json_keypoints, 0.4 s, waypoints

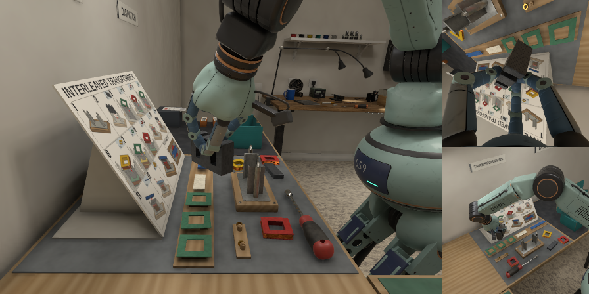R 539 215 171, 20 -48 -86, 85 52 -9, 15, tips 0 -33 145, 5 5 146, -4 5 145. Base. Camera 575 658 311, -13 -94 -31, -99 13 3
{"arm": {"points": [514.5, 272.3, 273.6, 523.7, 205.8, 172.7, 553.5, 224.1, 169.4], "thumb": [0.0, -33.3, 145.2], "index": [5.0, 4.6, 145.5], "middle": [-4.4, 4.7, 145.2]}, "base": [0.0, 0.0, 0.000]}

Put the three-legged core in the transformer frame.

{"arm": {"points": [480.6, 203.0, 294.7, 452.6, 138.1, 194.5, 502.3, 143.5, 189.7], "thumb": [0.0, -2.8, 131.4], "index": [-29.1, -16.1, 110.3], "middle": [29.0, -16.1, 110.3]}}
